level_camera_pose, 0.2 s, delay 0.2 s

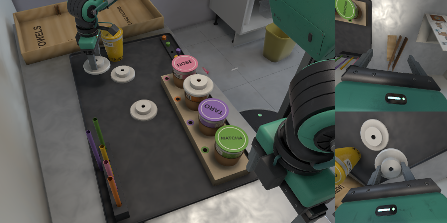R -264 658 801, -1 100 0, -3 0 -100, 54. L 161 419 187, 0 100 1, 35 0 -94, 99. Camera 1516, 0 76 65, 100 1 0
R434665450499600500497500400054 L540605297500600501535500406099

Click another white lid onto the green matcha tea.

R449658430500600500508500400053
